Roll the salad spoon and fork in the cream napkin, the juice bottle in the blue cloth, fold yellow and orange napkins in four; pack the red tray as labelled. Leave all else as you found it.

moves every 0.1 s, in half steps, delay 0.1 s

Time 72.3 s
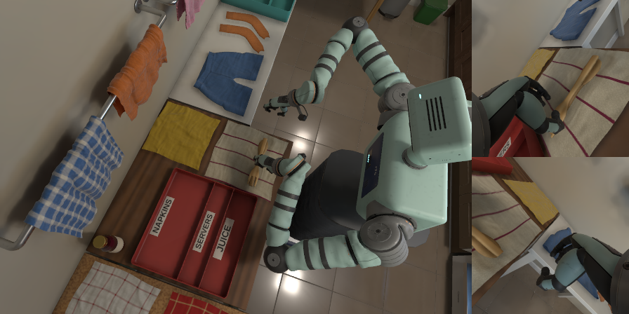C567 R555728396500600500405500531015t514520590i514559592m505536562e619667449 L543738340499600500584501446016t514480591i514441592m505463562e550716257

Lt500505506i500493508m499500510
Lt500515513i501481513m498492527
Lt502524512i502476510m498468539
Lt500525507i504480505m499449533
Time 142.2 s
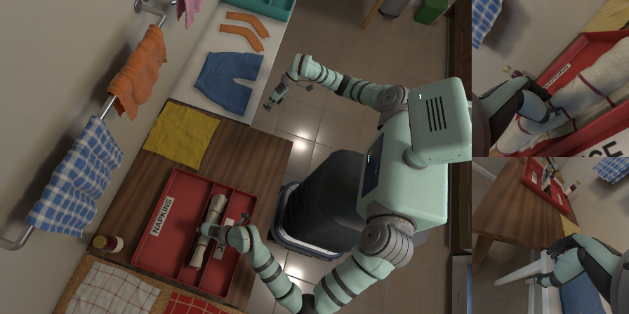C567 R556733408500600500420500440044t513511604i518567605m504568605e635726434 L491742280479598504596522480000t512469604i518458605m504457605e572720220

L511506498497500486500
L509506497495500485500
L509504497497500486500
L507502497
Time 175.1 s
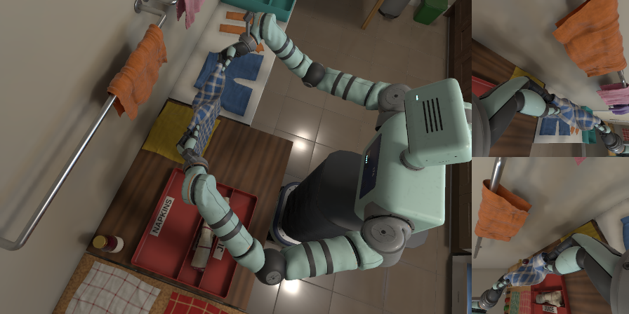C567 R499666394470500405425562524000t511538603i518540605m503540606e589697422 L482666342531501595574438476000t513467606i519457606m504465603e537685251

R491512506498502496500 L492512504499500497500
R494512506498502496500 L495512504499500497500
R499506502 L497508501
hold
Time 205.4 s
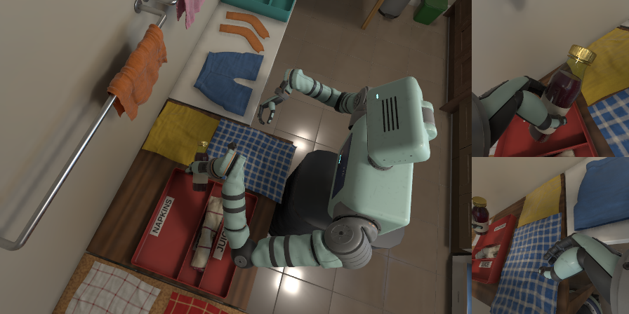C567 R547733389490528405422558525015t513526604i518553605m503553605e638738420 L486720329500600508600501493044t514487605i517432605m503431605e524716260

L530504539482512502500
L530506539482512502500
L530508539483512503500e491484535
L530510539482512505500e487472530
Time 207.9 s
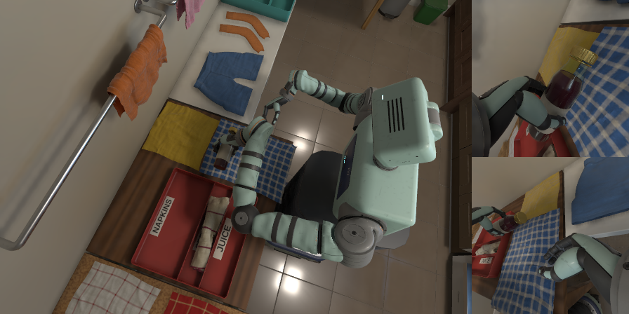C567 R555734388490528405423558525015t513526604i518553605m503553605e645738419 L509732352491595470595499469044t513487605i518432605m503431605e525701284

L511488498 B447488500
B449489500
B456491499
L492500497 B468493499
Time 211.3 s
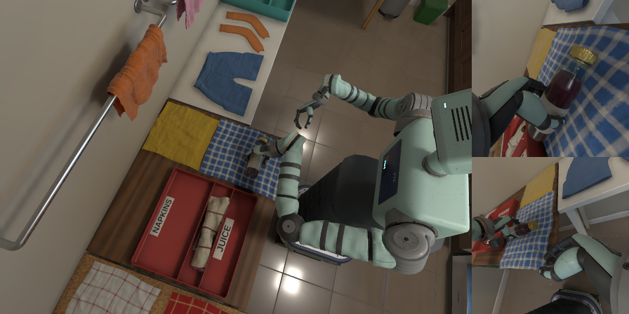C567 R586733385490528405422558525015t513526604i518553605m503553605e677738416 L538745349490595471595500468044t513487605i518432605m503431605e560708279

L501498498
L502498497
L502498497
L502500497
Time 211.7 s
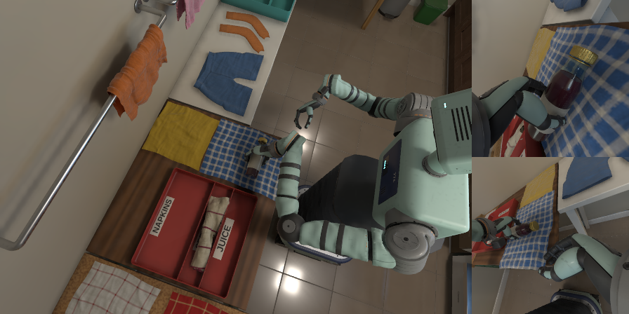C567 R586733385490528405422558525015t513526604i518553605m503553605e677738416 L538746349490595471595500468044t513487605i518432605m503431605e560708279

L501500498
L501500498
hold
L504498498
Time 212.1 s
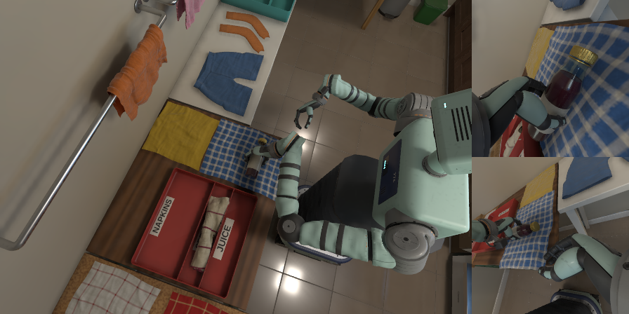C567 R586733385490528405422558525015t513526604i518553605m503553605e677738416 L538748349490595471595500468044t513487605i518432605m503431605e560709279

L504500498
L501500498
L501498498
L501500498
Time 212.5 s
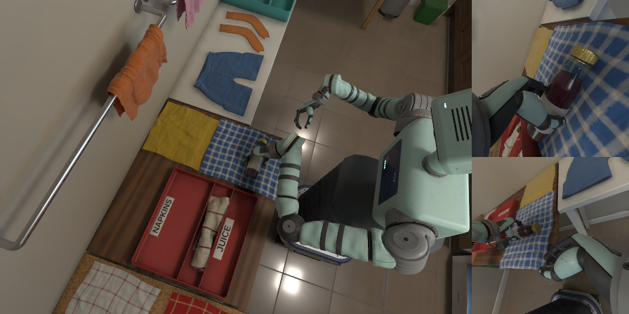C567 R586733385490528405422558525015t513526604i518553605m503553605e677738416 L538748349490595471595500468044t512487605i518432605m503430605e561709279

hold
L501494498
hold
hold
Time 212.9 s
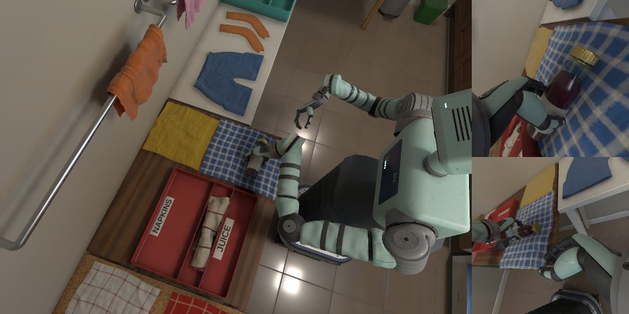C567 R586733385490528405422558525015t513526604i518553605m503553605e677738416 L538748349490595471595500468044t512487605i518432605m503430605e561709279

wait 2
L502496497
L502498497t504464488i499523495m501515497
Lt501482497i500511499m500507499
Lt500501500i500499500m500500501
Lm500499500
Lt500501500i500499500m500499500
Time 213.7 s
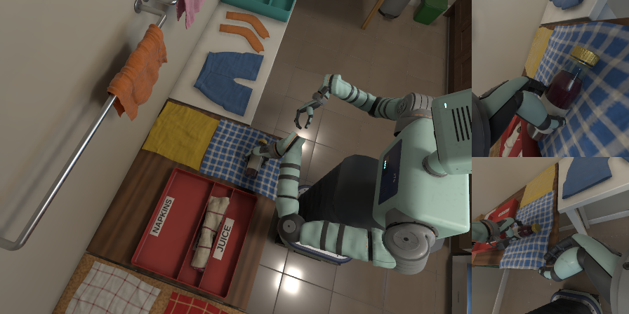C567 R586733385490528405422557525015t513526604i518553605m503553605e677738416 L538748349490595471595500468046t512488605i518431605m503430605e561709279

Lt500501500i500498500m500498500
Lt500503500i500496500m500496500
Lt501511499i500491500m500491500
Lt501514499i500487500m500487500
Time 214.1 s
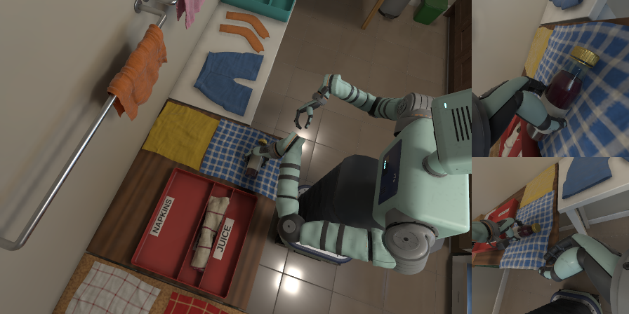C567 R586733385490528405422558525015t513526604i518553605m503553605e677738416 L538749349490595471595500468051t512491605i518428605m503427605e561709279

Lt501512500i500491500m500488500
Li500495500m500494500
Li500501500m500500499
Li500501500m500503500
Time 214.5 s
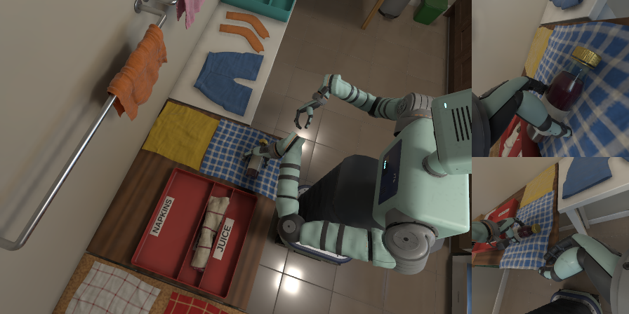C567 R586733385490528405422558525015t513526604i518553605m503553605e677738416 L538749349490595471595500468078t513505604i518416606m503414606e561709279

Lt500499500
hold
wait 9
L503484502
L504470505
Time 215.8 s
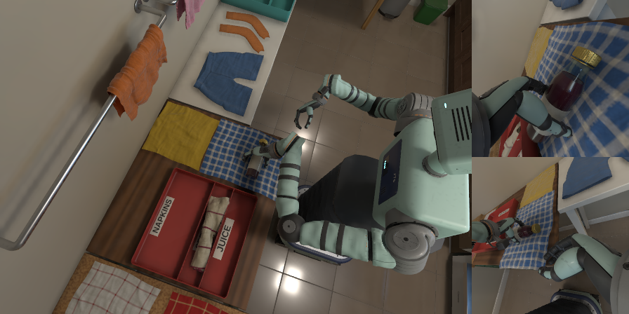C567 R586733385490528405422558525015t513526604i518553605m503553605e677738416 L538748349490595471595500468075t513504604i518417606m503417606e561709279

L506466506
L506468506
L503468507
L503468507
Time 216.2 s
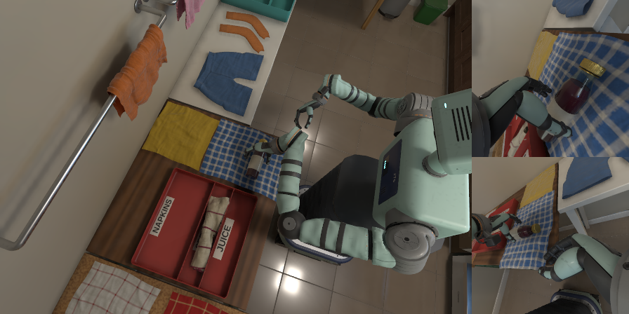C567 R586733385490528405422558525015t513526604i518553605m503553605e677738416 L539742351490595471595500468075t513504604i518417606m503417606e560707281

L506468506498500499500
L506470506
L503480502
hold
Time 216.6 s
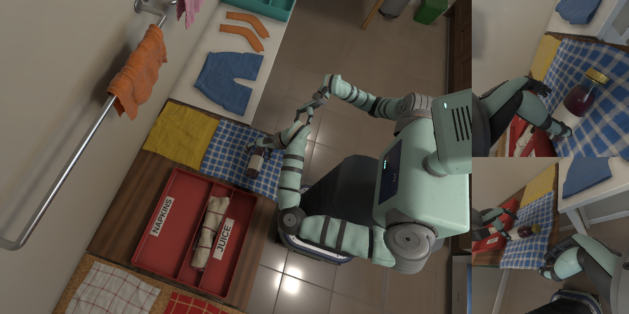C567 R586733385490528405422557525015t513526604i518553605m503553605e677738416 L540736353490595470595500468075t513504604i518417606m503417606e560705284

hold
hold
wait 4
R488498497513496506500t500494500i500506500m500506500 L505490477506500502500t500494500i500505500m500505500
R474498495524492514500t500488500i500512500m500511500 L509484458511500505500t500489500i500511500m500511500
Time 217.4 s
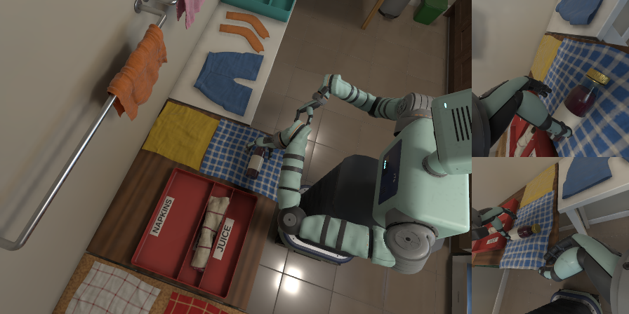C567 R586734386490529405422557526015t513526604i518553605m503554605e677738416 L540735352490595471595500468074t513504605i518417606m503417606e560704284

R469498492528492516500t500487500i500513500m500512500 L510484452513500506500t500488500i500511500m500511500
R472500491526492515500 L511484454511500505500t500489500i500511500m500512500
R477500492526490515500 L513486458511500505500t500495500i500502500m500502500
R477500492528490516500i500501500m500502500e468508491 L514488461510500507500t501483498i500510499m500506499
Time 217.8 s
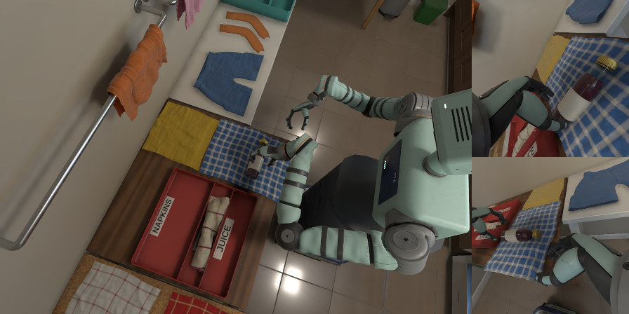C567 R579735385492547412414541530040t513513604i518566605m503566605e670739417 L542732343486597480594507468048t513491605i518430606m503430606e558707273

R481498490528492516500e471510486 L511490462510500507500t500498500i500502500m500503500
R484500487528492516500 L513492463511498505500t500488498i500509499m500507499
R488500485528492516500 L515494467511500505500t499505500i500498500m500501500
R493500486528494516500 L514494471510500507500
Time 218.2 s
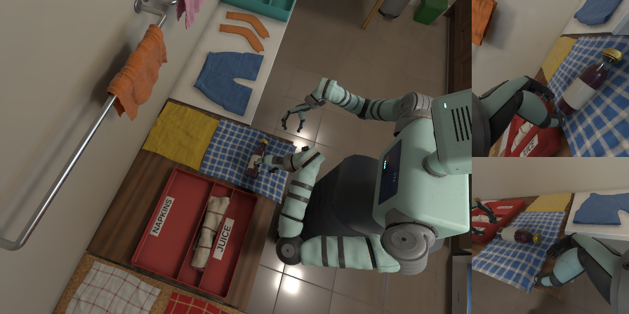C567 R575736383491562422409526531042t513512604i518567605m503567605e665741414 L544731336482598488594514469036t513483604i518435605m503434605e558709263

R497500483528498516500 L513498473509500508500
R499500480526502515500 L515500474508500513500
R500500478527504518500 L517502475508502513500
R498500477527504518500 L515504477508502513500
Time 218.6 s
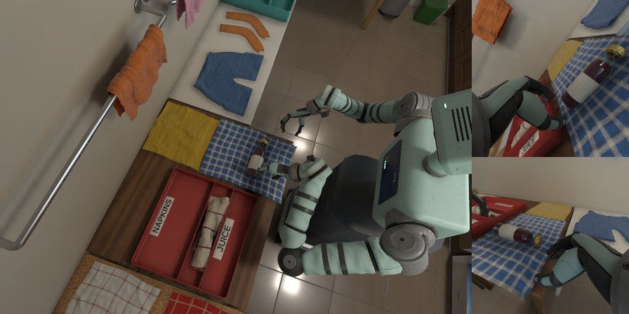C567 R573737380483577439406506533042t513512604i518567605m503567605e664743411 L547731330473596496592524470041t512487604i518433605m503434605e560711255

R498500477527504518500e506520458 L513506477508502513500
R501500477527504518500 L514508478508502513500
R501500477527504518500 L514508478510502514500
R501502477527504518500 L516510479510502514500
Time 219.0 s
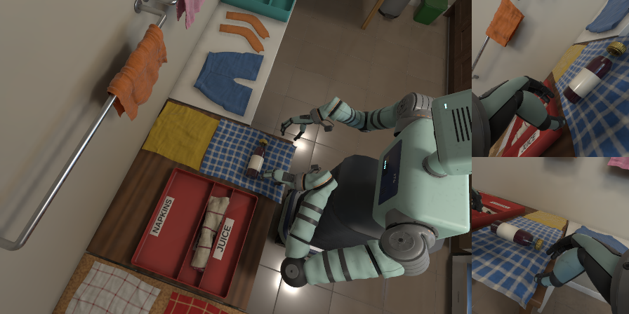C567 R573738375470585456408485535042t513512604i518567605m503567605e666747402 L549733325464593504589536470041t512487604i518433605m503434605e562713248

R501500477527504518500 L517510482508502513500e507498476
R502502479527504518500 L517510482508500513500e505498477
R502502479527504518500 L517512482508500513500e509502479
R503504481527504518500 L517512485508502513500e510506481
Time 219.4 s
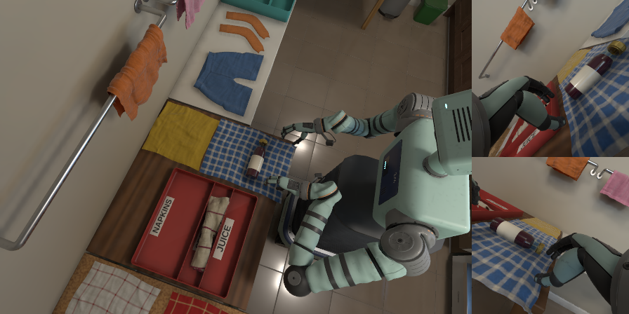C567 R572739371457587476412466533042t513512604i518567605m503567605e670749395 L552736321454588510584547472042t512487604i518433605m503434605e564713241

R505504482527504518500 L520512487508502513500e510508485
R505506484527504518500 L522512488508502513500
R507506486522504514500 L521512490507502512500
R509506487517506511500 L523512491505500511500
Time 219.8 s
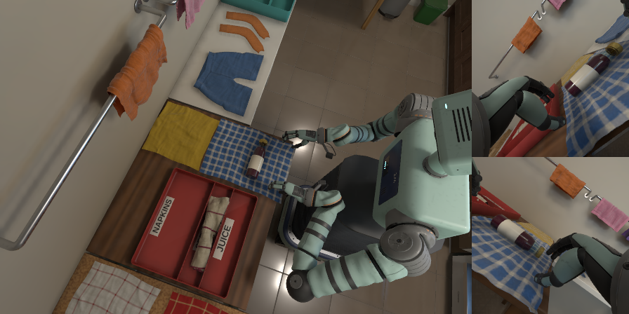C567 R572741368446584495419449527042t513512604i518567605m503567605e675750392 L556739318446583517579556474042t512487604i518433605m503434605e566715238

R512508486514508512500 L524512492503500509500
R517510485512508510500 L524512492503500509500
R523510484513506509500 L527514492503500509500
R527510484512506508500 L527514492502500508500
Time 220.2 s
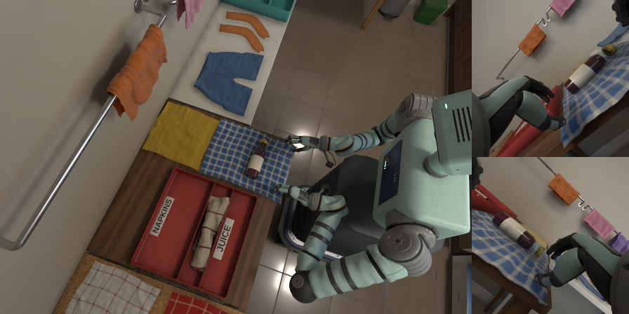C567 R575743365439579507424440525042t513512604i518567605m503567605e681750387 L561742317440578520574563476042t512487604i518433605m503434605e570719236

R529512485511508509500 L527514492502500508500
R530512484512508510500 L527514492503500509500
R533514483513506509500 L527516492503500509500
R532512485512506508500 L527516492503500507500
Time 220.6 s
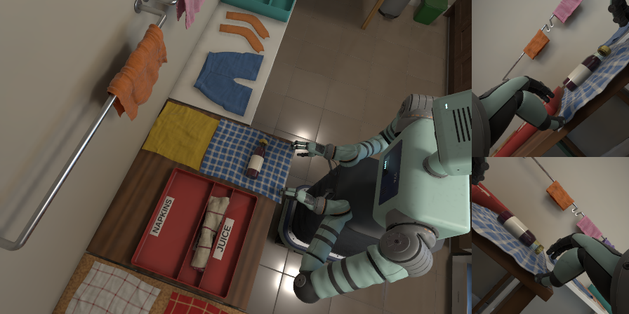C567 R581746361434573517430432523042t513512604i518567605m503567605e689749382 L567745315435573521569568478042t512487604i518433605m503434605e574724236

R520508492 L518508495502500504500
hold
hold
hold
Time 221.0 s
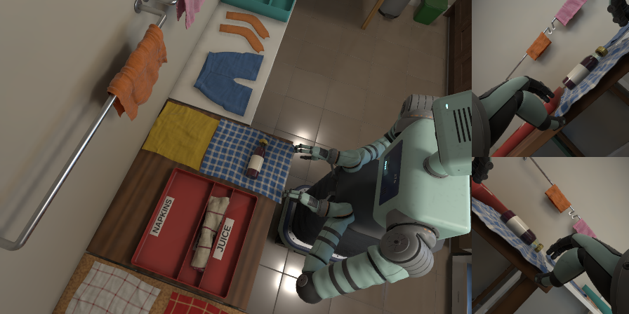C567 R584747360433571522432430522042t513512604i518567605m503567605e694747380 L570747314433571522568570479042t512487604i518433605m503434605e577727235

R502496501
L503496499
hold
R503496502 L503496502
hold
R503496499 L502498501
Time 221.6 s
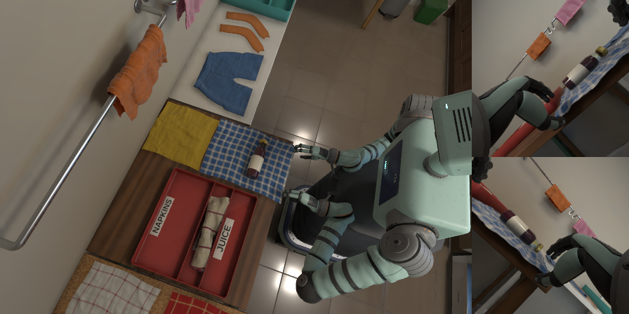C567 R584747360433571522432430522042t513512604i518567605m503567605e694747381 L570747314433571522568570478042t512487604i518433605m503434605e577727235

hold
hold
R499506502e494502508 L499506502
R496514502 L496516502
R494514501 L494516501
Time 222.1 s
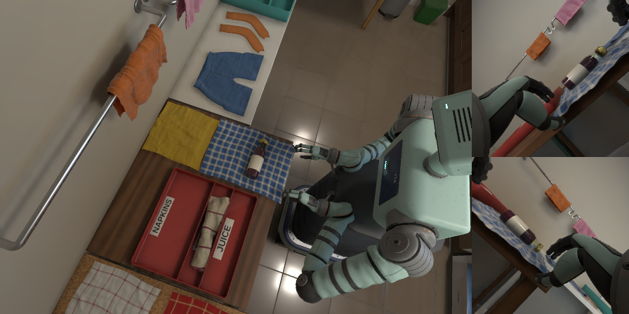C567 R584748360433571522432430522042t513512604i518567605m503567605e694747381 L569748314433571522568570479042t512487604i518433605m503434605e577727236

R494512501 L494514501
R494508501 L493508503
R493504503 L492504504
R492502504 L491502503
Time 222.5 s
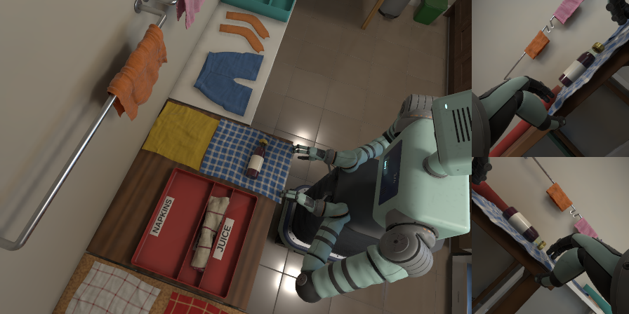C567 R583751361433571522432430522042t513512604i518567605m503567605e693748382 L568752315433571522568570479042t512487604i518433605m503434605e576727236

R489500505 L489502502
R488500504 L488500504
R488500504 L487498506
hold
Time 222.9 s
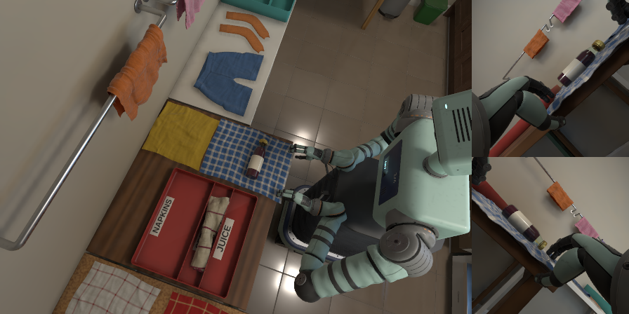C567 R580752362433571522432430522042t513512604i518567605m503567605e691748382 L565753316433571522568570479042t512487604i518433605m503434605e575726236

L500498500
hold
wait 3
R500498500
L502498501
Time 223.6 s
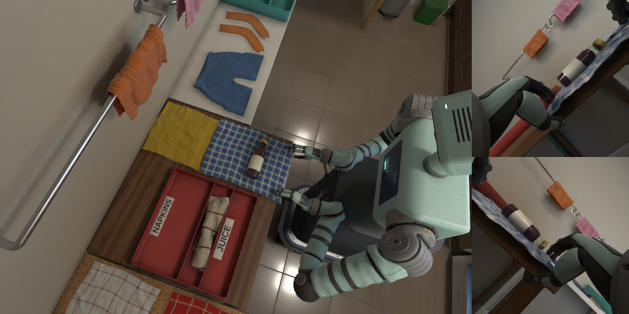C567 R579752362433571521432430522042t513512604i518567605m503567605e690749382 L564753316433571522568570478042t512487604i518433605m503434605e574725236

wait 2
Rt500503500i500497500m500497500 Lt500497500i500503500m500503500
Rt500506500i500495500m500495500 Lt500495500i500505500m500505500
hold
Rt500505500i500495500m500495500 Lt500496500i500505500m500505500
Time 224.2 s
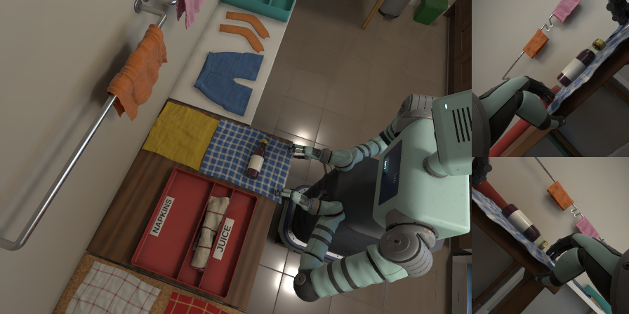C567 R579752362433571521432430522038t513514604i518564605m503565605e690749382 L564753316433571522568570478037t512486604i518435605m503436605e574725237

Rt500504500i500495500m500495500 Lt500496500i500505500m500505500
Rt500504500m500495500 Li500505500m500505500
Rt500504500i500495500m500495500 Lt500497500i500505500m500505500
Rt500504500i500495500m500495500 Lt500497500i500505500m500505500
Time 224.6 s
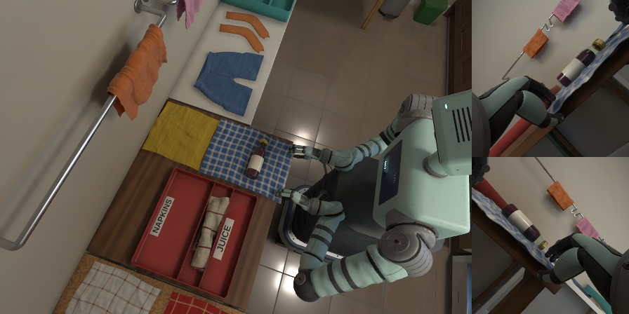C567 R579752362433571521432430522027t513519605i518559605m503559605e690749382 L564753316433571522568570478027t513481604i518441605m503442605e574725237

Rt500504500m500495500 Lt500497500i500505500m500505500
Rt500504500i500495500m500495500 Lt500496500i500505500m500505500
Rt499504500i500495500m500495500 Li500505500m500505500
Rt499505500i500495500m500495500 Lt500496500i500505500m500505500
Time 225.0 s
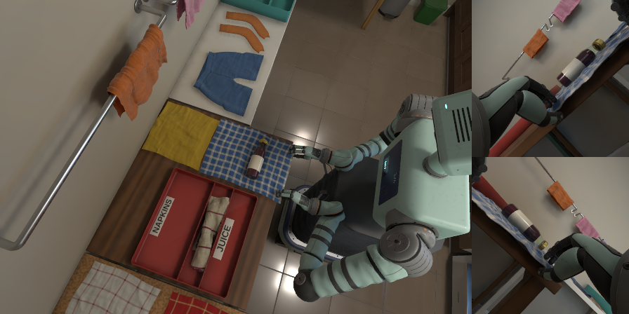C567 R579752362433571521432430522017t513524605i518554605m503553605e690749382 L564753316433571522568570478018t513478604i518447605m503448605e574725237

Rt500505500i500495500m500495500 Lt500496500i500505500m500505500
Rt500505500i500495500m500495500 Lt500496500i500505500m500505500
Rt500505500i500495500m500495500 Lt500496500i500506500m500505500
Rt500505500i500495500m500495500 Lt500496500i500506500m500505500
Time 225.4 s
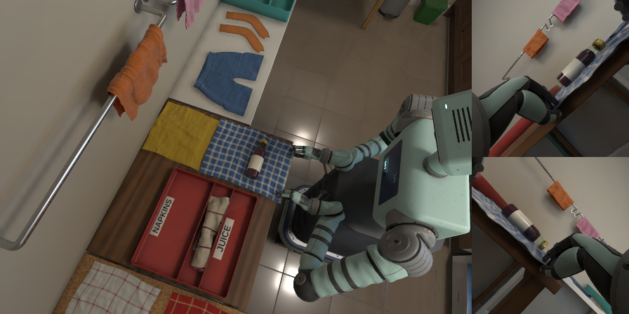C567 R579752362433571521432430522006t513529605i518548605m503547605e690749382 L564753316433571522568570478008t513474604i518453606m503454605e574725237

Rt500505500i500494500m500494500 Lt500496500i500506499m500505500
Rt500505500i500494499m500494500 Lt500496500i500506498m500506499
Rt500506499i500494498 Lt500495500
Rt500508499 Lt500495500m501502499
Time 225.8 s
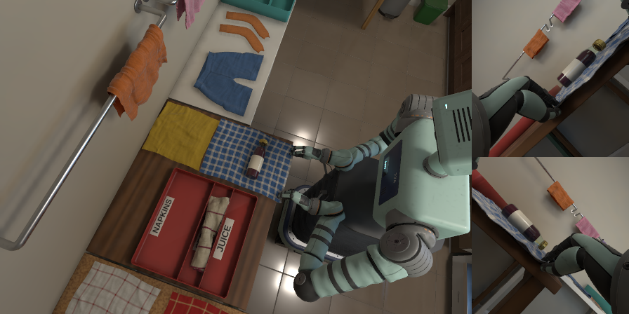C567 R579752362433571521432430522000t513532605i518543606m503541606e690749382 L564753316433571522568571479000t513470605i518458606m503457606e574725237

Rt502518493i498488495m501493496 Lt500494500m501502499
Rt504531484i496480490m502489493 Lt500493500
Rt506540474i495473484m502485490 Li499501500
Rt506539475 Lt502482493i498511496m501509496
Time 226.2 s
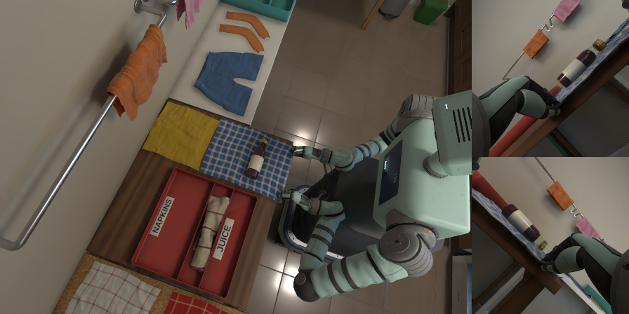C567 R579752362433571522432430522000t512534605i518540605m503540606e690749382 L564753316433571522568571479000t512468606i519457606m503457607e574725237

R502502501 Lt504469484i497521490m501514493
Rt508536477i496480487m502484490 Lt506460474i496528484m501518490
Lt506461475
hold
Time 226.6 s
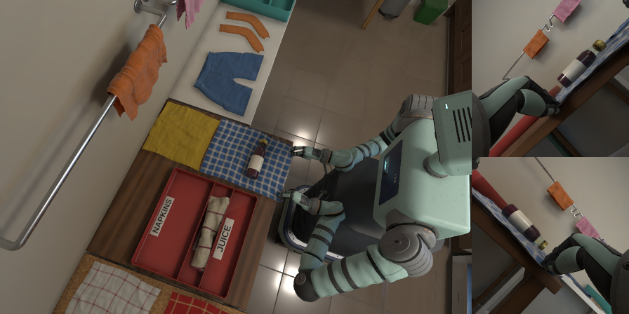C567 R579752362433571521432430522000t509537604i517535603m503541607e690749382 L564752316433571522568571479000t511465605i518458605m504458607e574725237

L499502497
hold
Lt508467478m502518489
hold
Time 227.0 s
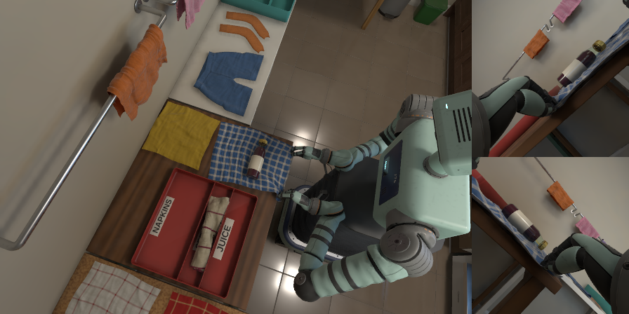C567 R579752362433571521432430522000t509537604i517535603m503541607e690749382 L564752316433571522567571479000t510461603i518462604m503457607e574725237

hold
Lt508467478
hold
hold
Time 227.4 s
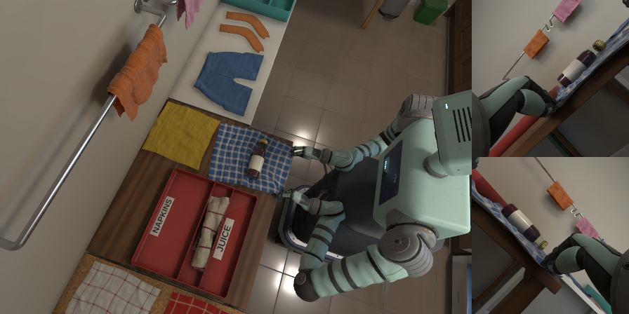C567 R579752362433571521432430522000t509537604i517535603m503541607e690749382 L564752316433571522567571479000t510461603i518462604m503457607e574725237

hold
hold
hold
hold
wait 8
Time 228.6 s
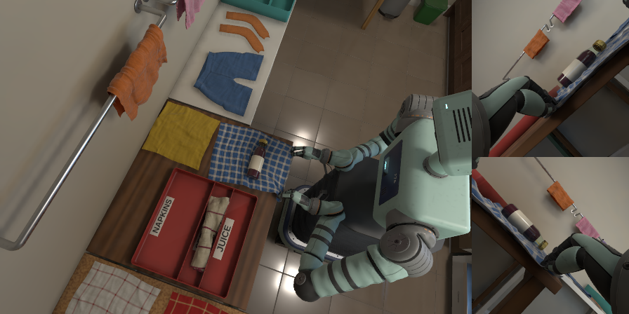C567 R579752362433571521432430522000t509537604i517535603m503542607e690749382 L564752316433571522567571479000t510461603i518462604m503458607e574725237

hold
hold
hold
hold
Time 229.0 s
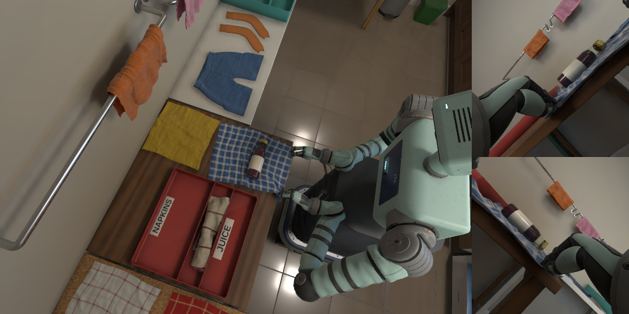C567 R579752362433571521432430522000t509537604i517535603m503542607e690749382 L564752316433571522567571479000t510461603i518462604m503457607e574725237

hold
hold
hold
hold
